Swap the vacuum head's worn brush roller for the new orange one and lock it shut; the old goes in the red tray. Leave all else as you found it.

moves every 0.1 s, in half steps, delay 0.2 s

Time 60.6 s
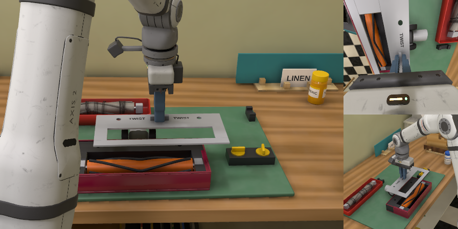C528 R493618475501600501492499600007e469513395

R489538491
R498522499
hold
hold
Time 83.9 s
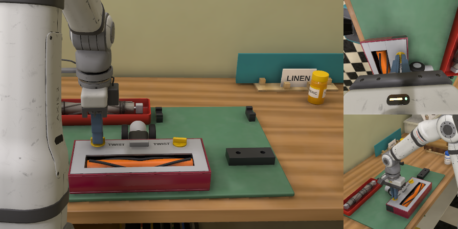C528 R466627470500600500491500600005e462513394

R500504500502616501500
R500504500502620501500
R500504500502622501500
R500502500500622503500
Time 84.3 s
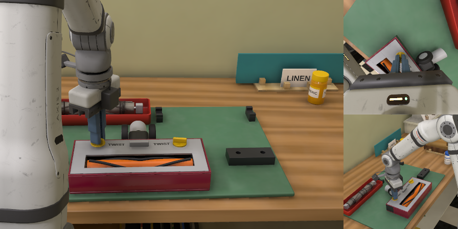C528 R466627470500600500563500578005e462513394

R500502500502622501500
R500502500502622501500
R500502500502622501500
R500502500502620501500
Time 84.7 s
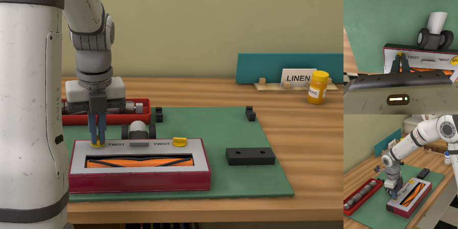C528 R466627470500600500600500506005e462513395

R500502500502620501500
R500502500502622501500
R500502500502622501500
R500502500502616501500
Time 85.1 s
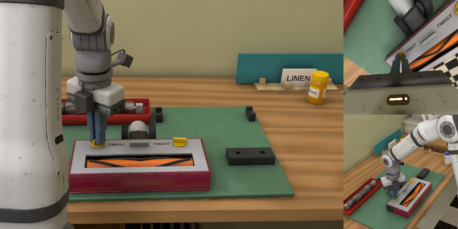C528 R466628470500600500579500438005e462513395

R500502500500606500529
R500502500500568500500
R500502500500530500500
hold
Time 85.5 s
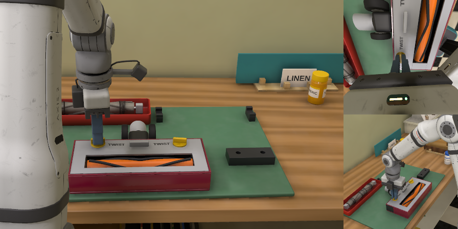C528 R466628470500600500511500401005e462513395

hold
hold
hold
hold
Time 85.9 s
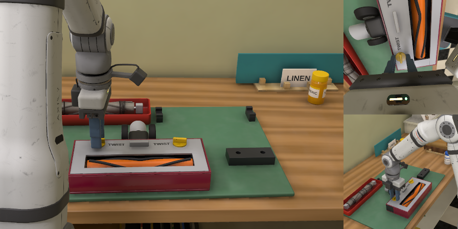C528 R466628470500600500498500400034e462513395

R500500500500494500500
R500500500500462500500
R500500500500428500500
R500498500500400500500
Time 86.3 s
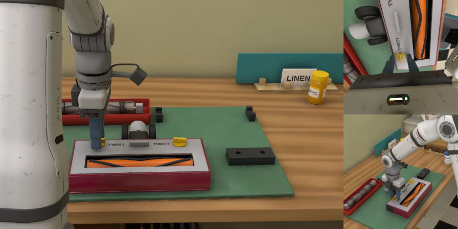C528 R466628470500600500501500400034e462513395

R500498500500388500500
R500498500498382499500
R500500500500382497500
R500500500501380498500
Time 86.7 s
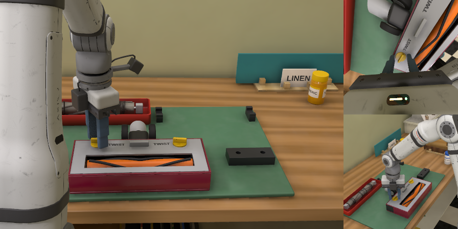C528 R466628470500600500573500431034e462513395

R501500498500380500500
R501498498498380499500
R500500500498382499500
R499500502498382499500
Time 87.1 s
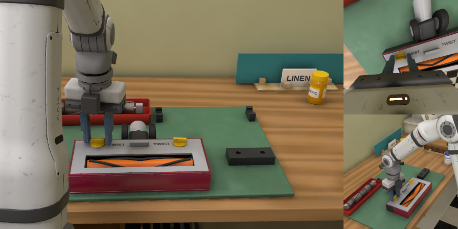C528 R466628470500600500600500497034e462513395

R500500500500382500500
R500498500500380500500
R501498498501382498486
R500500500500390497500
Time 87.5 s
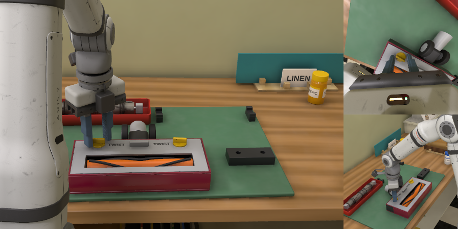C528 R466628470500600500570500571034e462513395

R500500500498404499500
R500500500500440500500
R500500500500476500500
hold
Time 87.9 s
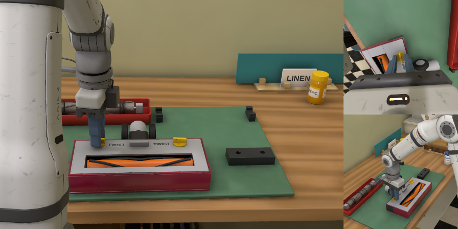C528 R466628470500600500506500600020e462513395

R500500500500500500480
hold
hold
hold
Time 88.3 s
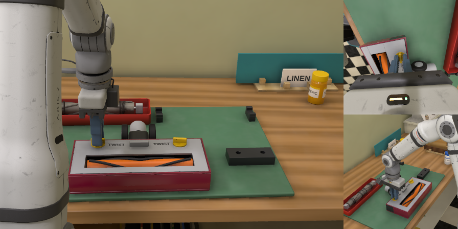C528 R466628470500600500502500600007e462513395

R500498500500506500500
R500498500500532500500
R500500500500562500500
R500500500500590500500
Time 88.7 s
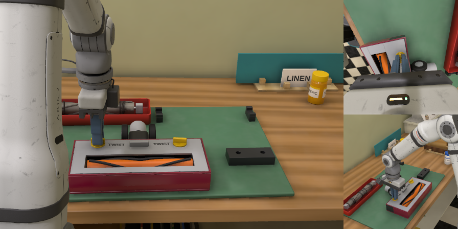C528 R466628470500600500505500600005e462513395

R500500500502604501500
R500500500502612501500
R500500500502614501500
R500500500502616501500
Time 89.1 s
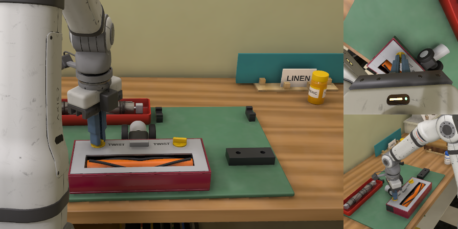C528 R466628470501600500570500571005e462513395

R500500500502616501500
R500500500502616501500
R500500500502614501500
R500500500502614501500
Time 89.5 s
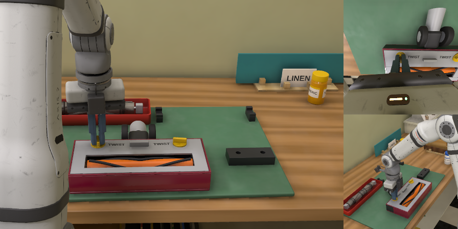C528 R466628470500600499600500509005e462513395

R500500500502616501500
R500500500503616500500
R500500500503616500500
R500500500503614500500
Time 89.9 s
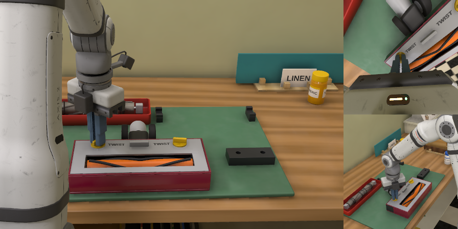C528 R466628470500600499576500435005e462513395

R500500500502610501500
R500500500500586500500
R500500500500558500500
R500500500500528500500
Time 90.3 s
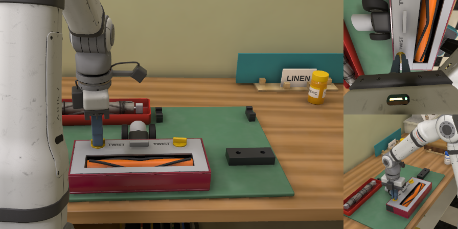C528 R466628470500600500509500400005e462513395

hold
hold
R500500500500502500525
hold
hold
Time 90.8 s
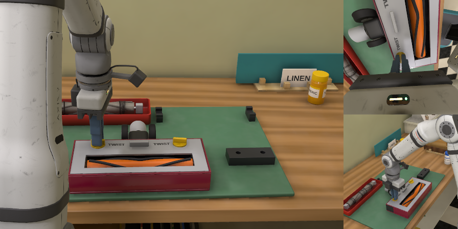C528 R466628470500600500492500400005e462513395

hold
hold
hold
R500498500
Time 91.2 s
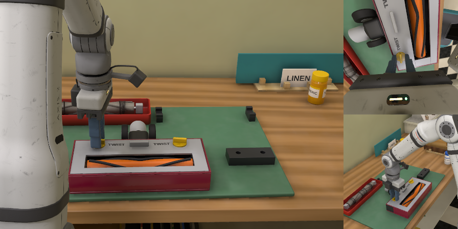C528 R466628470500600500492500400030e462513395

R500488500
R501474498
R501450498
R500430500
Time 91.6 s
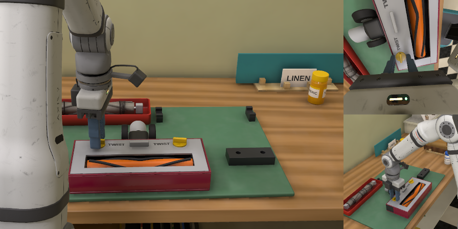C528 R466627470500600500492500400030e462513394

R500420500
R500422500
R500438500
R500460500
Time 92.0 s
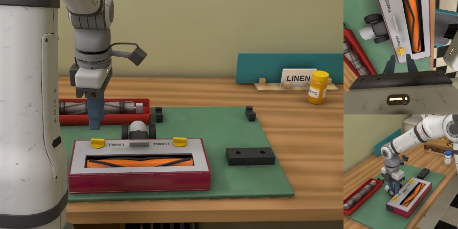C528 R466613470500600500492500400030e462511386

R500482500
R500494500
hold
hold
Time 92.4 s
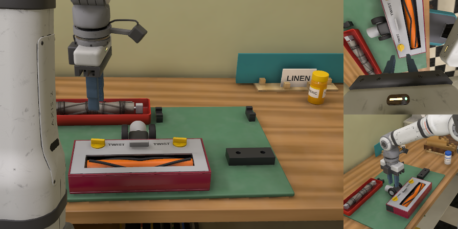C528 R466606470500600500492500400030e462510384

hold
hold
hold
hold
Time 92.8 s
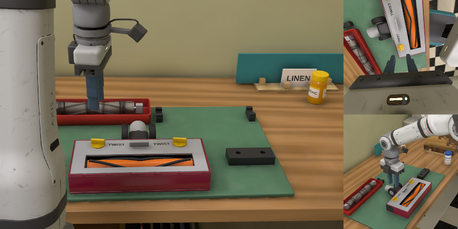C528 R466606470500600500492500400030e462510384

hold
hold
hold
hold
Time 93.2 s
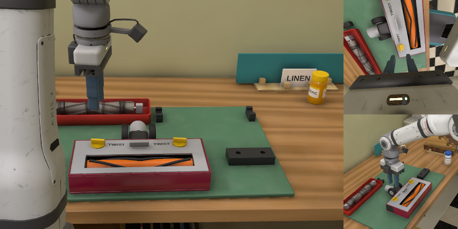C528 R466606470500600500492500400030e462510384

done
